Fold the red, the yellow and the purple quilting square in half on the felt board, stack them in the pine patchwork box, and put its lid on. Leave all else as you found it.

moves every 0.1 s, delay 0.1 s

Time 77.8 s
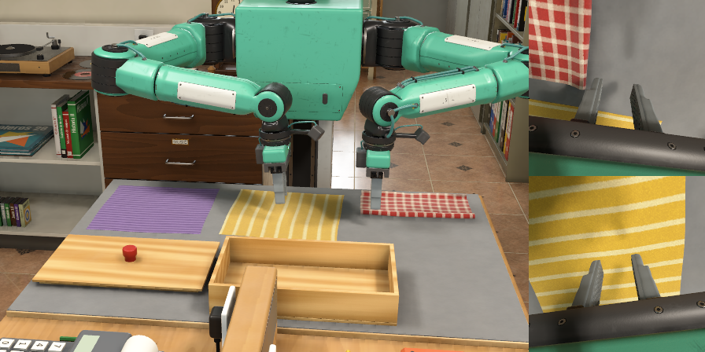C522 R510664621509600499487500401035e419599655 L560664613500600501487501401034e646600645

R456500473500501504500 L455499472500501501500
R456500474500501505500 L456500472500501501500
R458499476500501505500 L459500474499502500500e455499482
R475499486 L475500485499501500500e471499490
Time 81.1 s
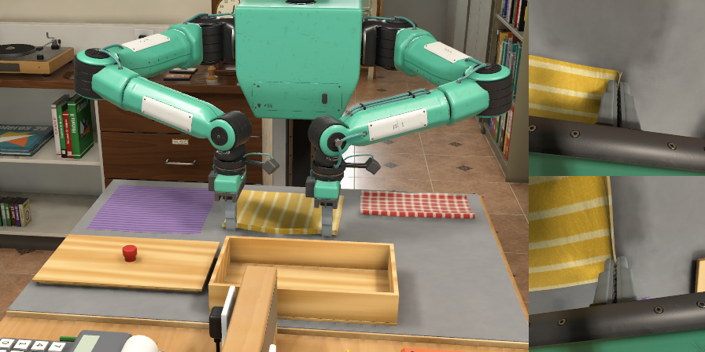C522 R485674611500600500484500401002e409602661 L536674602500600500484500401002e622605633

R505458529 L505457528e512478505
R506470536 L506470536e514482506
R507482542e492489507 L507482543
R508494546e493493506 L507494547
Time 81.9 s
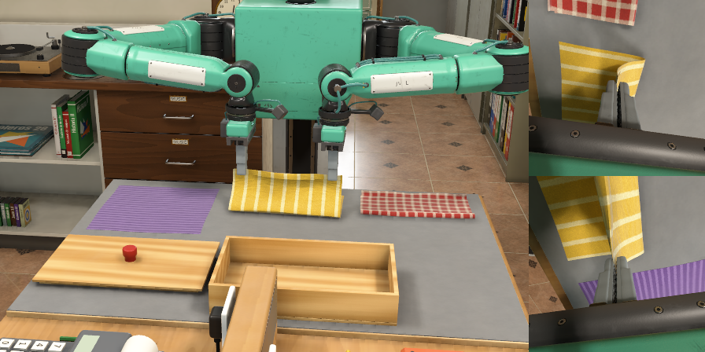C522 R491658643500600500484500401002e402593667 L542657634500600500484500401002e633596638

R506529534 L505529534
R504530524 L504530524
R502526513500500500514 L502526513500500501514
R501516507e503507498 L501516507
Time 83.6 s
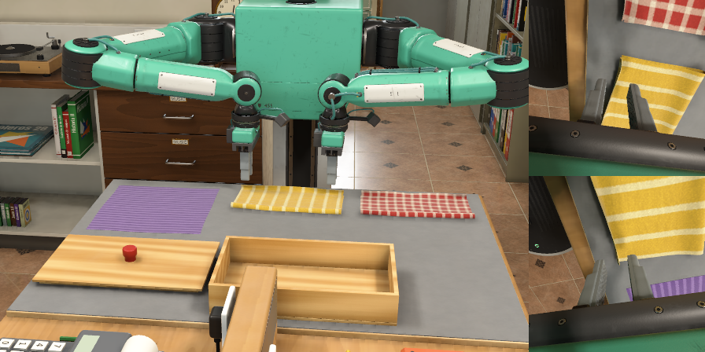C522 R491666664500600500484500401026e400597668 L542666655499600500484500401026e632602637

R455499471 L455499472501499504500
R455500471 L455501473500499505500e467502488
R455500472500499500500e477499530 L456500473500499505500e466502489
R456500472500499500504 L456499473500499504504
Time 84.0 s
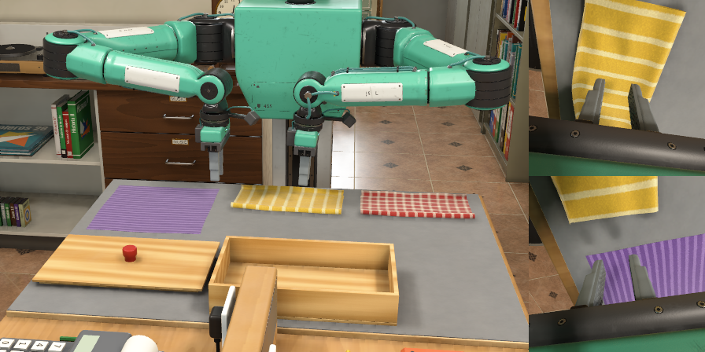C522 R473664652500600500485500401029e386597683 L524663644494600501486500401029e618602632

R456499472 L456500473500499505500
R456501472500499501500 L456501472500500505500
R456500471 L457500472500500504500
R456499472499499501504 L456500473500499504504
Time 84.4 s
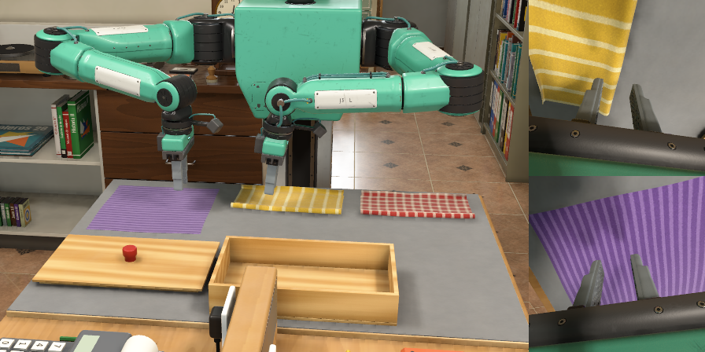C522 R453664639501600501487501401033e379597693 L504663631488599502486501401033e603604628

R457499472e495499509 L456500473500499505500e463505498
R457499472e497498504 L456500472499499505500e461504499
R457499472500499500500e499500501 L457500472499499505500e460504501
R457500472500499500503 L457500472500499505503
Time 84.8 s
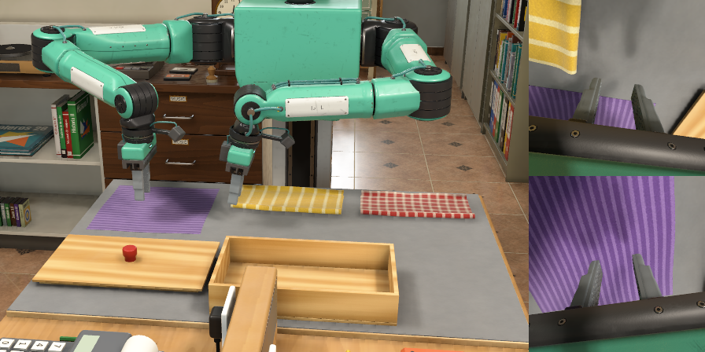C522 R433664626500600500488500401037e376597699 L484663619482598503487501401037e586606627

R457500472 L457500472500499505500
R460499474 L460500475499499504500
R476499484 L476500485499499503500
R493499495 L493499495
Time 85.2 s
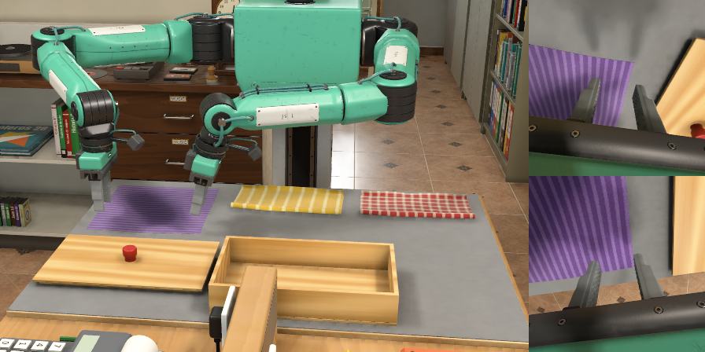C522 R414665614501600500489500401040e376597698 L465664607476597504489501401040e568609630

hold
hold
hold
hold
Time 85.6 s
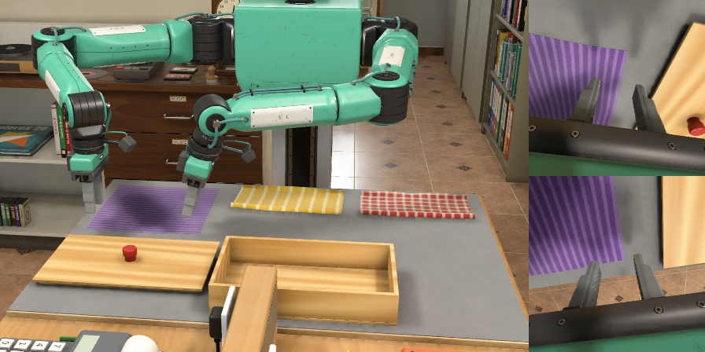C522 R412665612500600500489500401040e376598698 L463664606474597503489500401040e567609630

hold
L500499500
R501498501
L501499501
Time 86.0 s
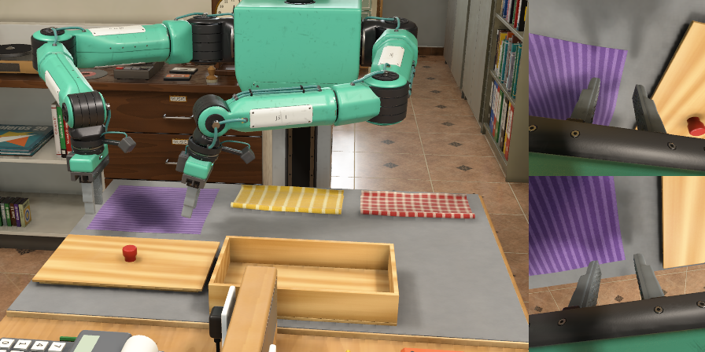C522 R412665612500600500489500401040e376598698 L463664605474597503489500401040e566609630

hold
hold
R502515500500499500500 L502515501
R502530500 L502530501
R502530500 L502530500
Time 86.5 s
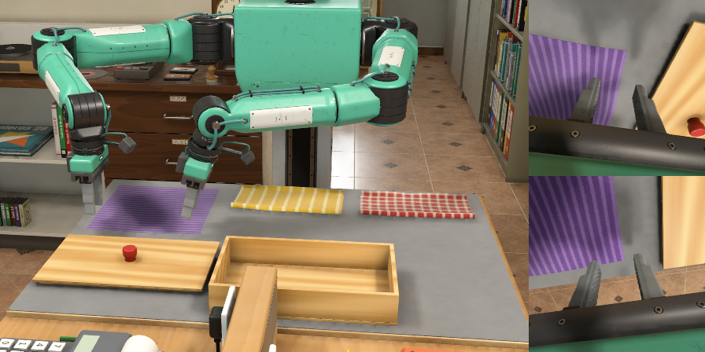C522 R412667612500600500489500401040e376599697 L463666606474597503489500401040e566611630

R501519501500500500487 L501519502500500500487e497508502
R502508506 L502508507
R502502511499500500484 L503503510499500500486
R501502511500500500500 L502503511
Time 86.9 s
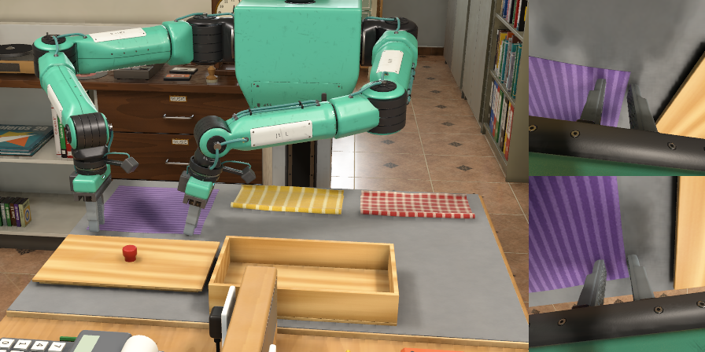C522 R413676612500600500489500401027e377602697 L463675606475597503489500401026e566615631

R501502509500500500494 L502503508500500500494
R501502507500500500494 L502503508501500499494
R500502505500500500495 L501503505501500499495
hold
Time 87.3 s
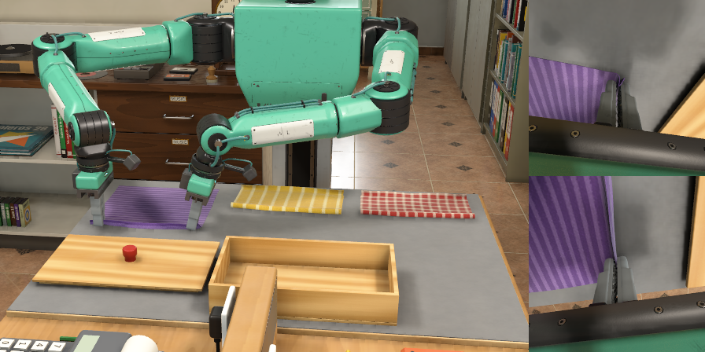C522 R413676616500600499490500401003e375602700 L464675610474597503489500401003e568615631

L501503503500500500500
hold
hold
R501482509e498491504 L502483509e498503500
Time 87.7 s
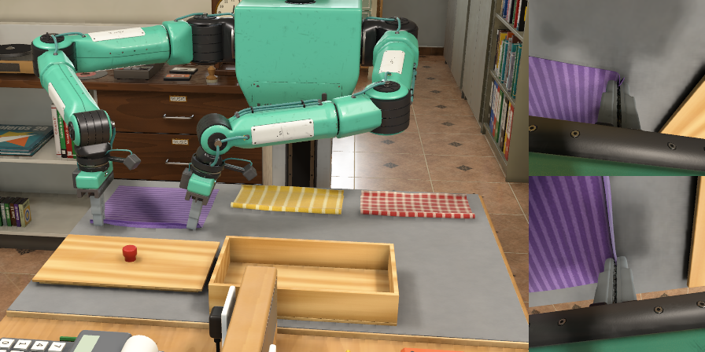C522 R413676617500600499490499401002e375602700 L464675610474597502489499401002e568615630

R502463516 L503464517e505482497
R504453523 L504454523e505468495
R505457529 L505457528
R505469536 L505470536
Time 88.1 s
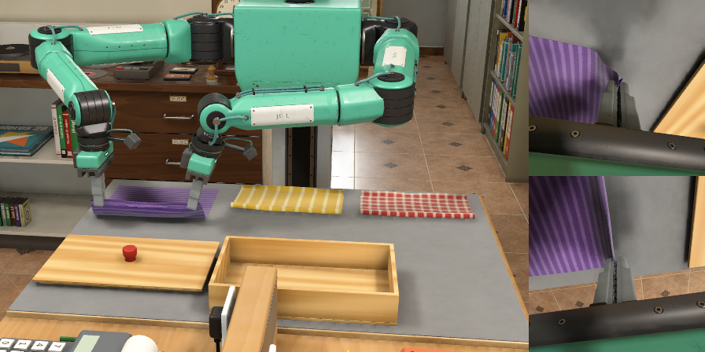C522 R414664623501600499490499401002e372597706 L464663616475597502489500401002e570608629

R505481543 L505482543
R505494548e490501535 L505494547
R506503549e492501535 L506503549
R506512547 L507512548
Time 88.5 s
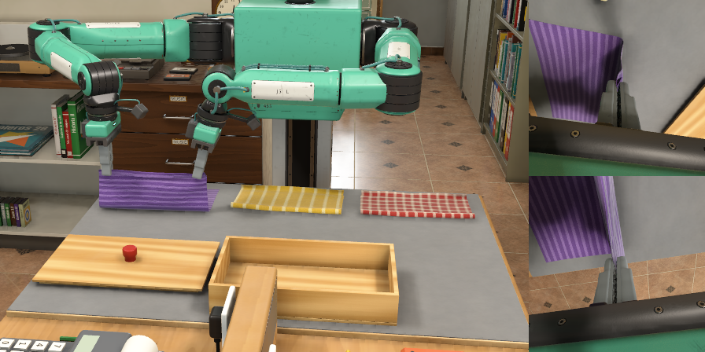C522 R415655638500600499490499401002e368596721 L466654631475597502489500401002e573603629

R506520544 L506519544501500501500e497510501
R505526539 L505525540e497511501
R505529534 L505529535e495515502
R503529524 L504529524
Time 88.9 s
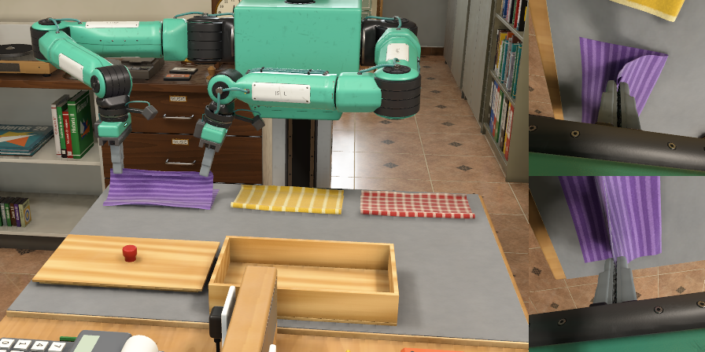C522 R418664659500600500490500401002e365599736 L468663653474597503490500401002e572606629

R502525513500500500514 L502525513500500500514
R502516506 L502516506
R501505503 L501505503
R501499502
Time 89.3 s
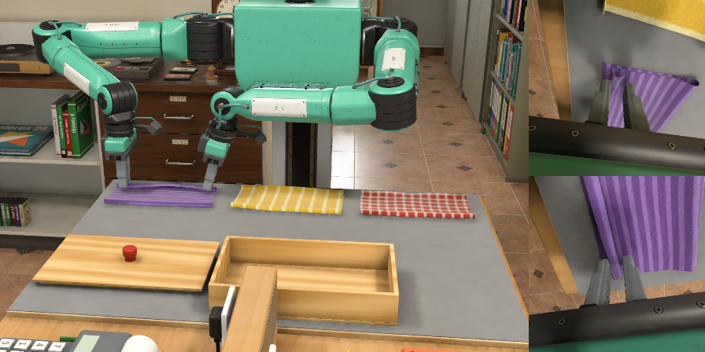C522 R419674666501600500490500401016e365601740 L469673660474597503490500401016e571613630

hold
hold
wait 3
L502499501
hold
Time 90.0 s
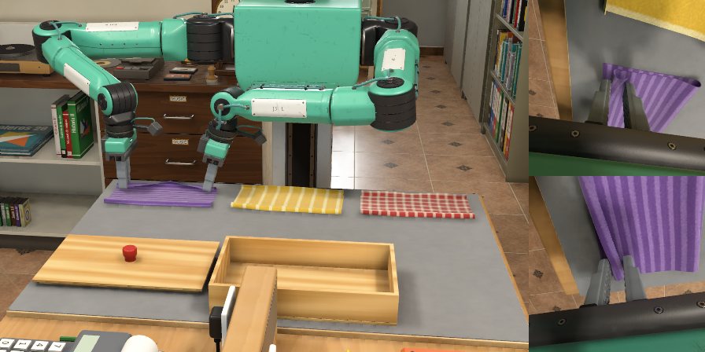C522 R419674667501600500490500401016e365601741 L469673660474597503490500401016e571613630

hold
hold
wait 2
R502497513 L502496513
R505492522500500500509 L505492522500500500509
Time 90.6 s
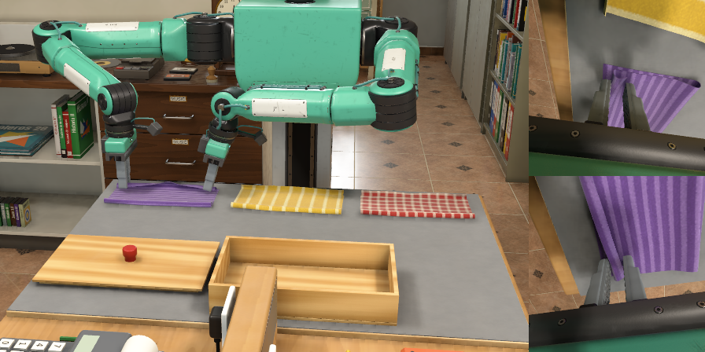C522 R419674667501600500490500401016e365601740 L470673661474597503490500401016e571613630

R512477517 L512477517
R521465503500500499507 L521466503500500499500
R537475491500500498500 L536476491500500498500
R549491485500500498500 L548493485500500498500e546491495
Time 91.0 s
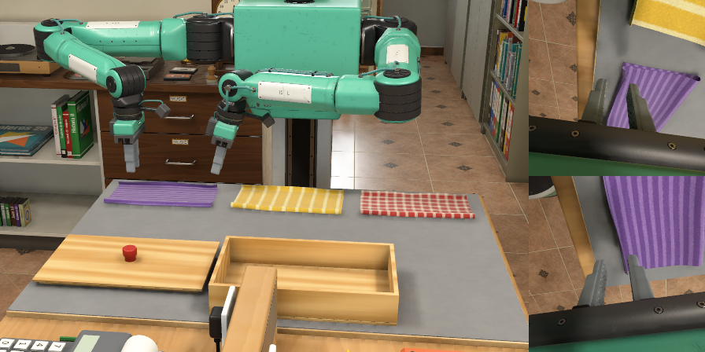C522 R425664672502600499490500401026e365600744 L476663665475597503490500401025e574608629

R554499483500500498500 L554499483500500497500e552492497
R554499483500500497500e512494439 L554500484500500497503
R553499484499500496500 L553500484499500497500
R553499484499500496503 L553500484499500497500
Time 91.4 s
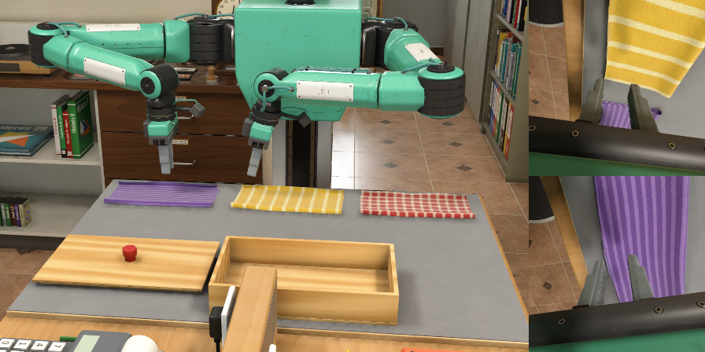C522 R448664664505600500490500401026e368598719 L499663658478598502490500401028e595605627

R554500485500500497500 L553500484500500496500
R555500484499500497500 L553501484500500496500e554495513
R554499483499500497500e531499446 L553501484500500497500e552493516
R553499484499500496500e534499451 L553500484500500497503
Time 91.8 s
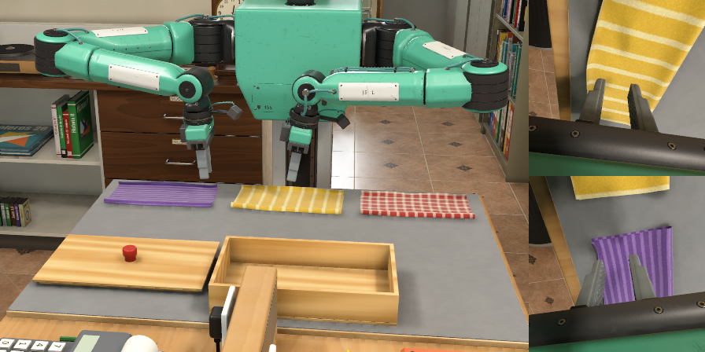C522 R472664657510600499490500401029e379598693 L522663650483599502490500401028e619603632

R554499484499500496500e537500454 L553500484499500497500
R554500484499499497500 L554501484499500497503
R553499484499499497503 L553500483500500497500
R553499484500500497500 L552499483500499496500
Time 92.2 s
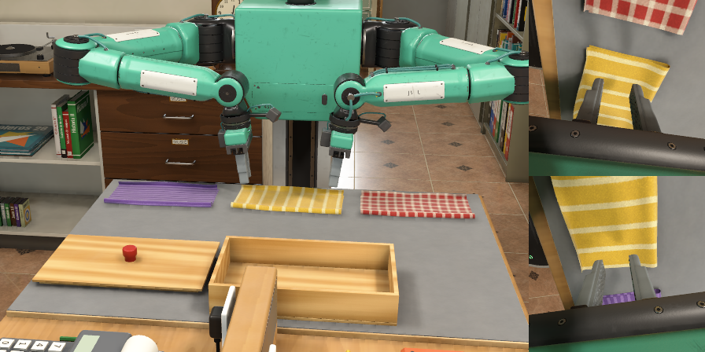C522 R495664649514599499490500400030e395598672 L546664643487599501490500401032e642602643

R552500484500500496500 L552500484500499496500e539496531
R552500484499500496500 L552500484499500497500e537495534
R552499484499500496500 L552500484499500497500
R553499484499500497500 L552500484499500496503
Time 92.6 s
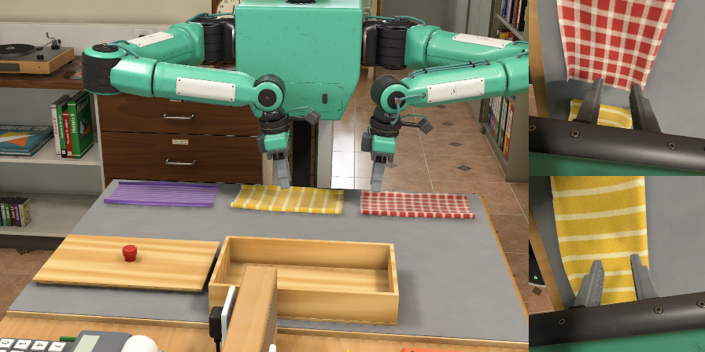C522 R519664642519598499490501400032e414600658 L569664635491600501490500400032e660600657

R552500484499500497503 L552500484500500496500
R552500484499500497500 L552500484500500497500
R551499484499500496500e547504486 L552500484499500497500
R552499484499500496500 L552499484499500497500
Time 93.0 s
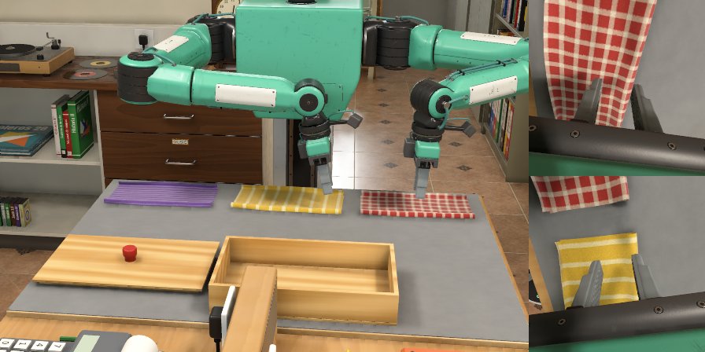C522 R542664634523597499490501400035e435603648 L592664628495600501490500400035e673601673

R551499484499500496500 L552499484499499496500
R548499485499500497500 L548500485
R529499490499500498500 L529499491500500498500
L509499498
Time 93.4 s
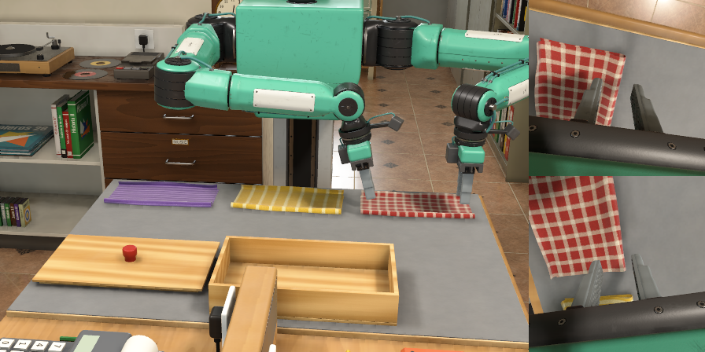C522 R562664628527596498490501400035e455604644 L612665622499600500491500400035e680601685

R497499500
hold
hold
L500499501
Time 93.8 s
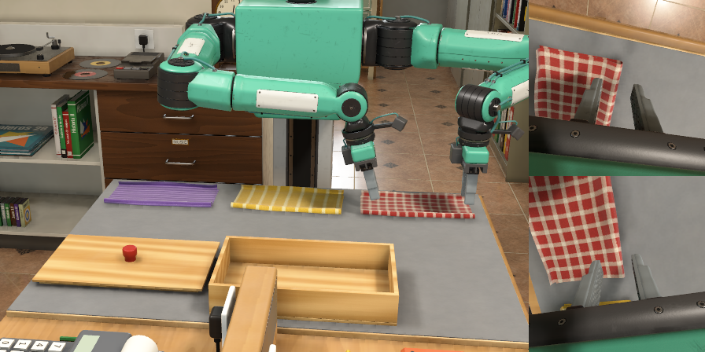C522 R564664627528596498490500400035e457605644 L614665621500600500491500400035e680601686

L499499501
R498499501 L498498501
hold
L498499501
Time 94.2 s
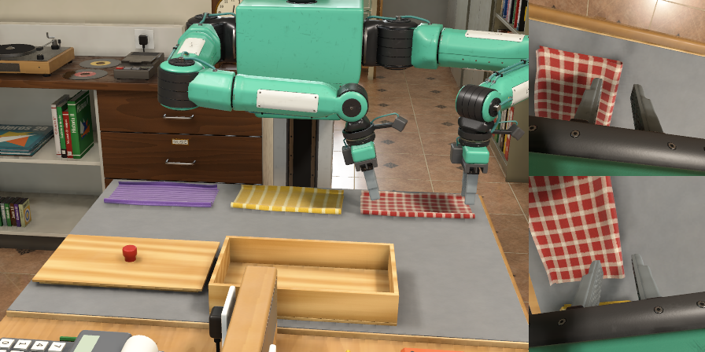C522 R564664627528596498490500400035e457605644 L614665621500600500491500400035e680601686

hold
hold
R498515501 L498515501e499500495
R496530502 L497530501
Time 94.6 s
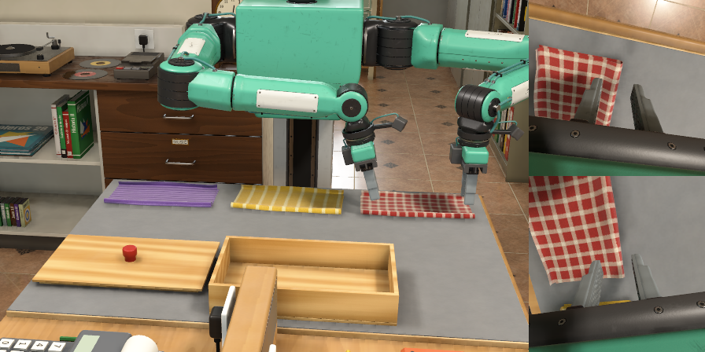C522 R564665627528596497490500400035e457605644 L614665621500600500491500400035e680601685

R497530501 L497529501
R499519501500500500489 L499519502500500500489
R500509507 L500508506
R499504510499500501486 L501503509499500500486
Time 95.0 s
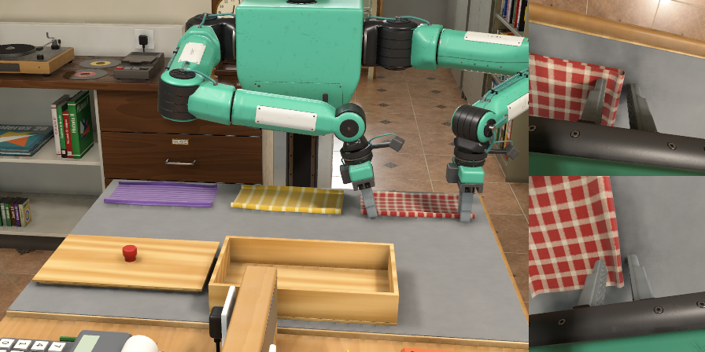C522 R564675628528596498490500400024e457611645 L613676621500600501490501400024e679602683

R500504511 L501503510
R500504508500500500494 L501504509500500500494
R500504508501500500494 L500504508501500500494
R500504507 L500503507
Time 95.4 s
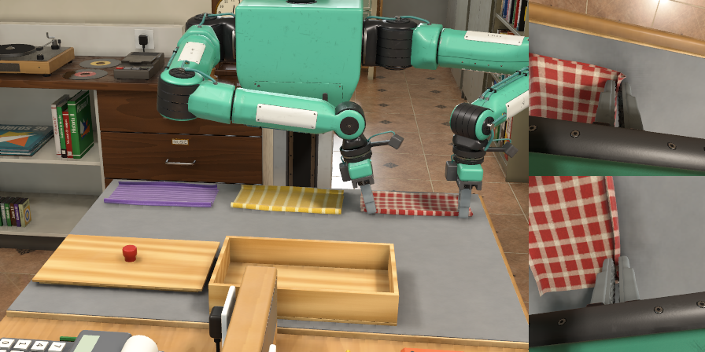C522 R564675630528596497490499400006e457611645 L613676624500600499490499400005e680603686

hold
hold
R500504504501500500490 L500503504500500500490
hold
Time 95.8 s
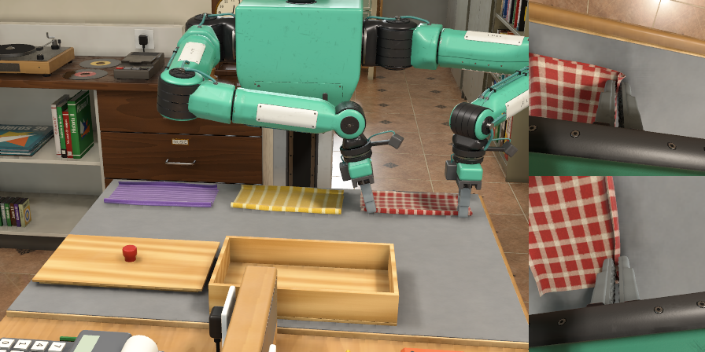C522 R564675631528596497490500400006e457611644 L613676625500600500490500400005e680603686

L501504503501500500500
hold
hold
R493482499501500501500 L494481499
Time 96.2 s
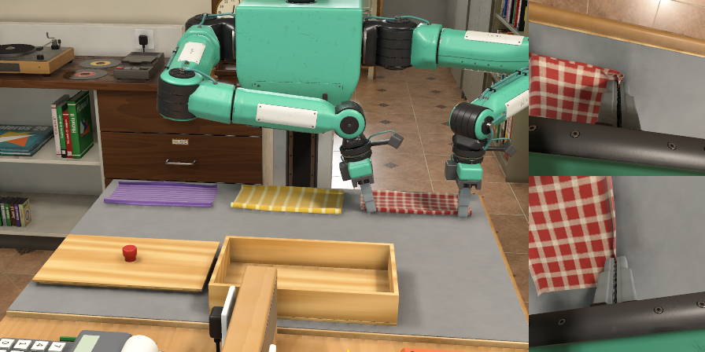C522 R564675631528596497490500401002e457611645 L613676625500600499490499400002e680603687

R487460494501500502500 L488459494
R482447490500500502500 L482447490
R479448489500500502500 L479448488e489485479
R474454485499500503500 L474454485498500500500e484483473
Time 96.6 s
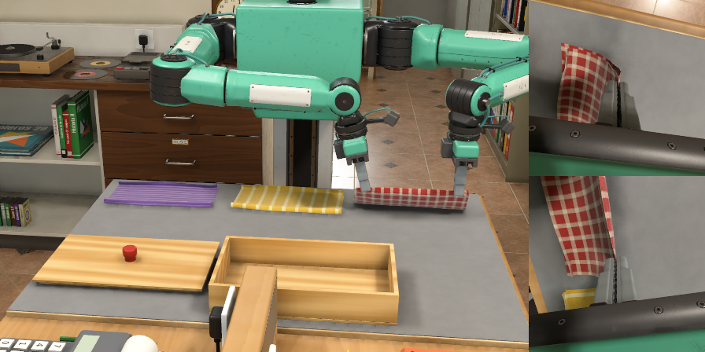C522 R558659628525597497490500401002e453603644 L608659622500600500490500400002e679600683

R468462481498500504500 L468462481497500500500
R460473478497500505500 L460472478496500500500
R455482476496501506500 L454482475495500501500
R452490475495501506500e473487508 L452490474495501501500
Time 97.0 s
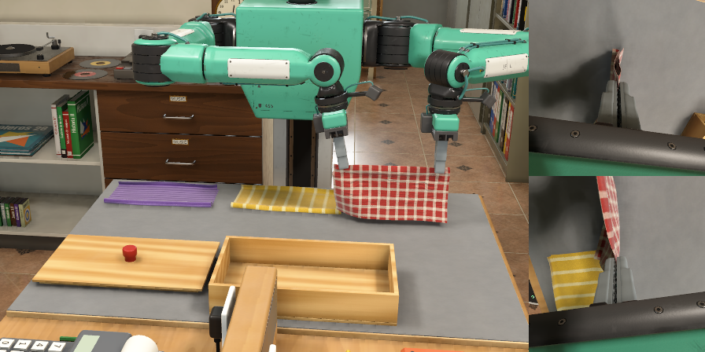C522 R543644619519598494490496401002e444592646 L593644613500600495490495401002e671594670

R451494474495501506500e473488509 L452494474494501501500
R451496474495501507500 L451495474493500501500
R452496474494501507500 L451496474494500501500
R452497473494501507500 L452496472494500501500
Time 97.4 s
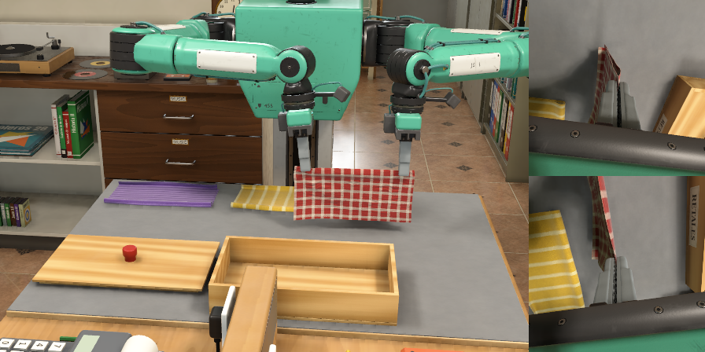C522 R522642607510599486489487401002e432587650 L572642600499599488489487401002e656591653

R454497470494501506500 L454497469492500501500e460495472
R461500463492501505500 L462501463491501501500e464498477
R469504456490501504500 L470504456489501501500e466503480
R481508450489501503500 L481508450488500501500e473506485
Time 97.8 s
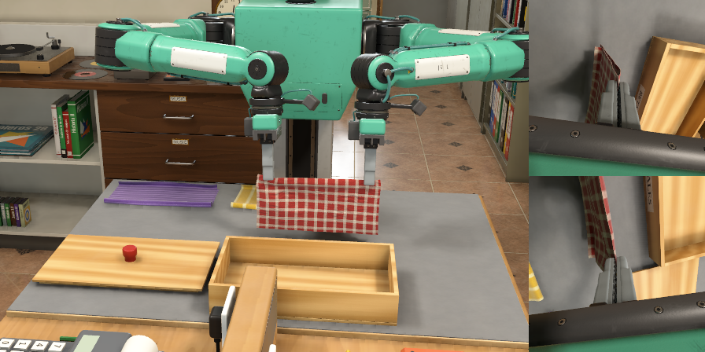C522 R504642592502597476489476403002e424585654 L553642585497597477489477403002e639590641

R489510446488500503500 L490511446488500501500e479509489
R494512446488500502500 L495513446488500502500e481512490
R495513448488500501500 L496513447487500502500e480513490
R495517451488500501500 L496517450488500501500e478514490
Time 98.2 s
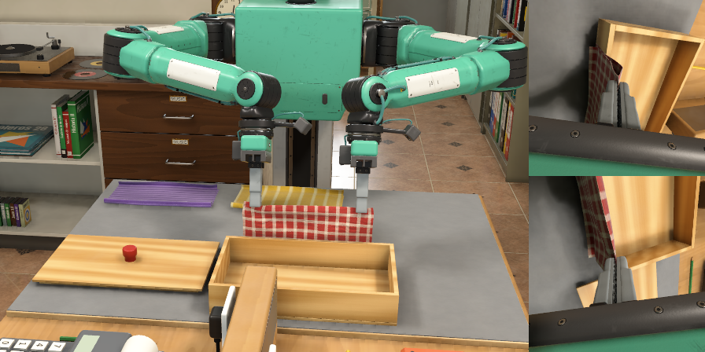C522 R499646571498593463490463408002e428589651 L548646564496593463490463408002e628593636

R495521454490500501500 L496521453490500501500
R496523457492500500500 L496524456492500501500
R497526461492499500500 L498525461493500500500
R498527470494499500500 L499526469494500500500
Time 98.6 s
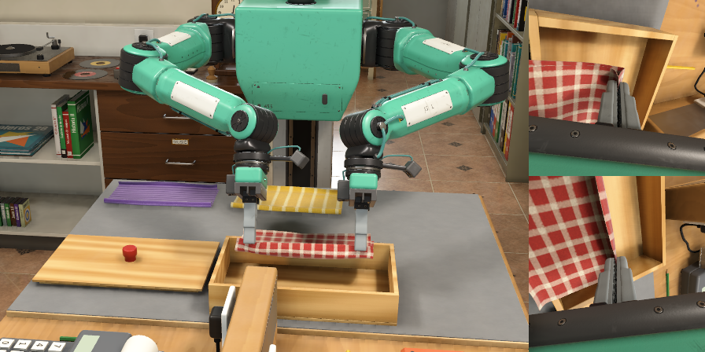C522 R496657548497586449490449414002e437597648 L545656541494586450490449414002e619599632

R499527478496500500500 L499527477496500500500
R499526483497500500500 L500527483497500500500
R499525487498500500516 L500525486498500500516
R500516492 L500516492
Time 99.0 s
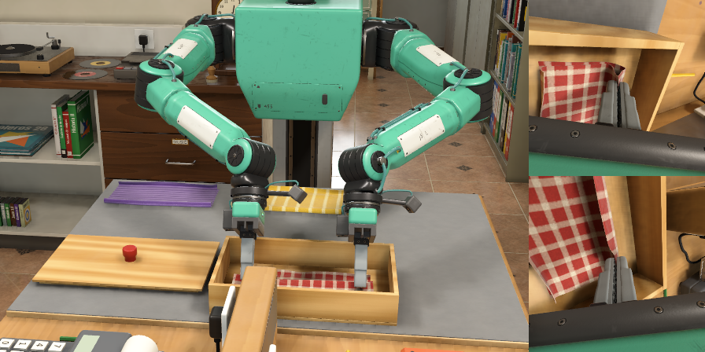C522 R495669537497583445491445417004e446605646 L545668531494584445490445417002e610607630

R500504497 L500504497499500500500
hold
hold
R500499501
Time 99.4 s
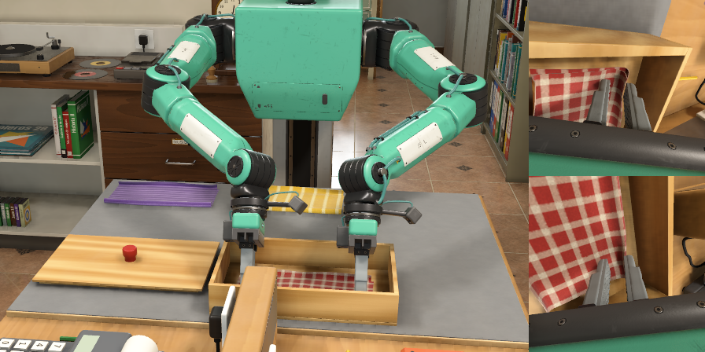C522 R495671536497583444491444417018e449609645 L545671529494583445491444417018e608610629

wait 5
R499498502
hold
hold
R500499502
hold
hold
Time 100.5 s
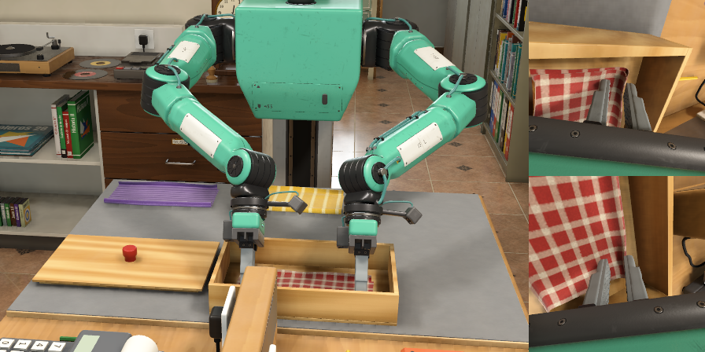C522 R495671536497583444491444417018e449608645 L545671529494583445491444417018e608610629

R499493495501500500500 L499494495501500500500
R499485491502500500506 L499486490502500500506
R500471499505500499500 L499470497505500499500e485484497
R500459512508500499504 L500458511508500499509e495476498
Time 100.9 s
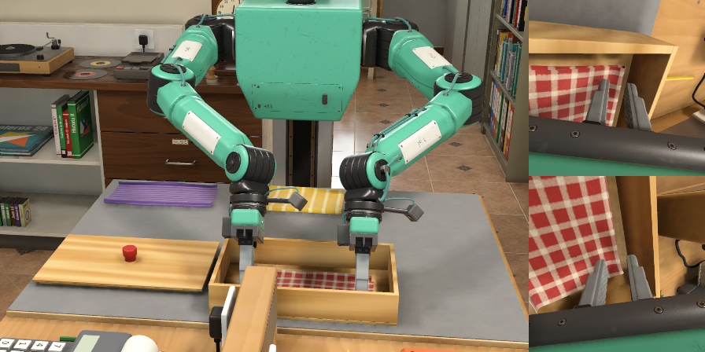C522 R495667533497585447491447416024e452608645 L545668526494585447490447416024e605609629

R499461529509500499500 L500460528508500499500e509478500
R498475542509501499504 L499475541509500499504
R497487548508501499500 L497488547509500499500
R497498552508501500503 L496497550508501499503
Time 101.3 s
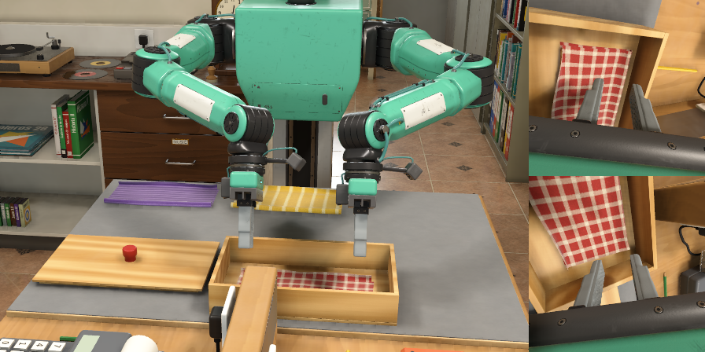C522 R494653546498591458489458410032e444598646 L544653539495591458490458410032e610600629

R496503554508501500500 L497501553508501499500e521497506
R497502555508501499500 L497502553508501499500
R497501555508501499500 L497502553507500499500
R497503554508501500500 L497503553507500499500e514500505
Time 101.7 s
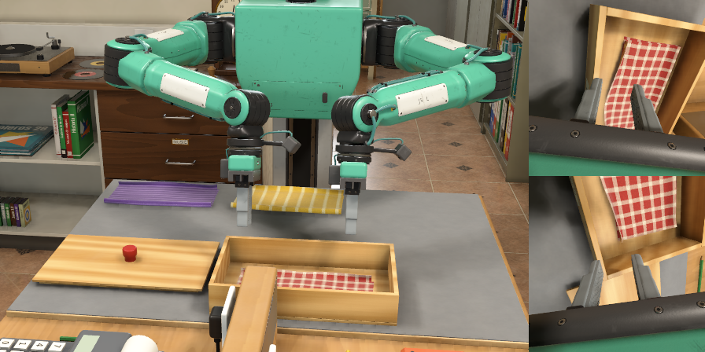C522 R493654566498594467488467406035e428594651 L543654559496594467488467406035e620598632

R497505554508501499500 L497504553508501499500e513499505
R497507554508501499500 L497506553508501499500e510500504
R497508554508501499500 L496508552508501499500e507502503
R497510554508501500500e481502511 L496510552508500499500
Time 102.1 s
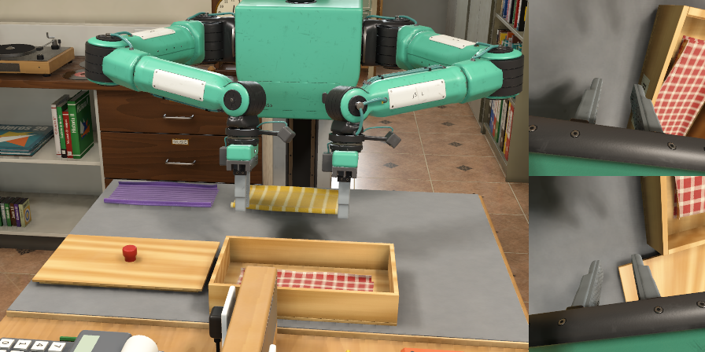C522 R492656592499598479487479403035e417594656 L542656584497598479486479403035e627597635

R497510553508501500500 L497509552508500499500
R497509553507501499500 L498509552507501499500
R497511554508501499500 L497510553507501499500
R497510553508501499500 L496509552508500499500
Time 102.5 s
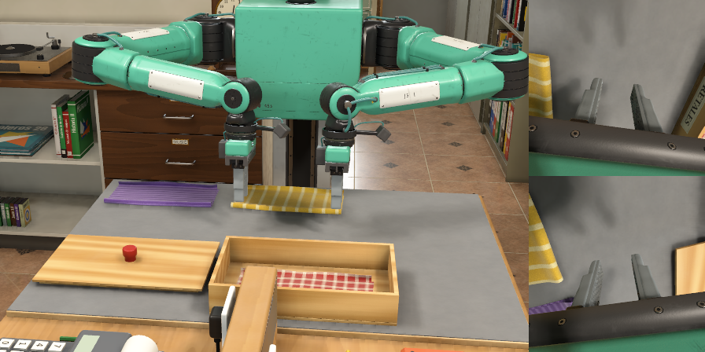C522 R490660615499599489485489402035e408595661 L541660607499599489485489402035e630598636

R498511553508501499500 L497509551508500499500
R498510550507500500500e490505508 L497508548507501499500e500505500
R498506532504500500500e494501505 L498505531
R500501512 L499501511502500500500
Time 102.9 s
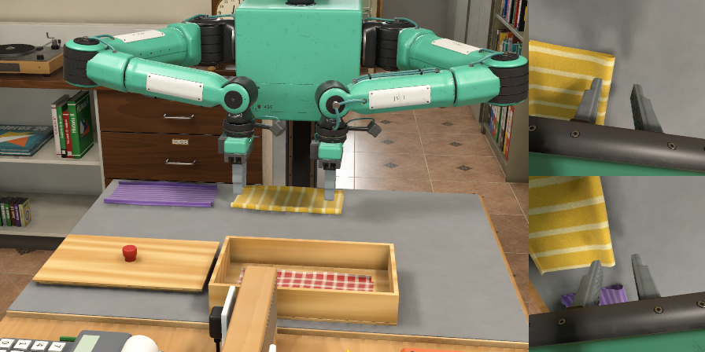C522 R489664635500600498485498401035e402597666 L539664625500600498485498401035e631601636

L500499501
R500501500501500500500
hold
hold
